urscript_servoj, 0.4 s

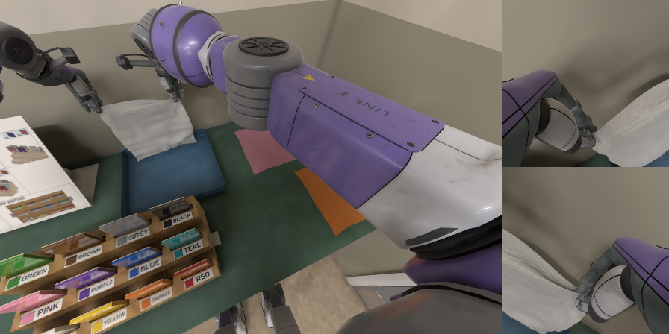R joints 109 -14 -88 23 -113 57 -146, 696 95 218, 0 1 -100, 99 16 0, 0, tips 16 44 122, 21 57 124, 4 56 124, -13 53 122. L joints 106 47 -78 74 61 -66 39, 664 301 245, 1 0 -100, -99 -16 -1, 0, tips 13 -38 125, 21 -49 125, 4 -48 125, -12 -47 121. Torso joints 465. Base. Head -15 55. Camera 140 -18 542, 56 -15 -82, -26 -97 0
servoj([1.9109, -0.2454, -1.5335, 0.4047, -1.9725, 0.9918, -2.5412]) # right
rq_move(255) # right
set_thumb([0.016, 0.044, 0.122]) # right
set_index([0.021, 0.057, 0.124]) # right
set_middle([0.004, 0.056, 0.124]) # right
set_ring([-0.013, 0.053, 0.122]) # right
servoj([1.8481, 0.8169, -1.3661, 1.2909, 1.0675, -1.1478, 0.6867]) # left
rq_move(255) # left
set_thumb([0.013, -0.038, 0.125]) # left
set_index([0.021, -0.049, 0.125]) # left
set_middle([0.004, -0.048, 0.125]) # left
set_ring([-0.012, -0.047, 0.121]) # left
set_torso([0.465])
set_base([0.000, 0.000, 0.0000])
set_head([-0.2616, 0.9584])

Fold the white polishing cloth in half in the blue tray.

servoj([1.8935, -0.1114, -1.5906, 0.7005, -2.0441, 1.0214, -2.3452]) # right
set_thumb([0.016, 0.049, 0.119]) # right
set_index([0.021, 0.051, 0.122]) # right
set_middle([0.004, 0.055, 0.123]) # right
set_ring([-0.013, 0.054, 0.122]) # right
servoj([1.8127, 0.8821, -1.3670, 1.4206, 1.0325, -1.1519, 0.7623]) # left
set_thumb([0.016, -0.056, 0.118]) # left
set_index([0.020, -0.039, 0.121]) # left
set_middle([0.004, -0.043, 0.123]) # left
set_ring([-0.012, -0.048, 0.121]) # left
set_head([-0.2595, 0.9582])
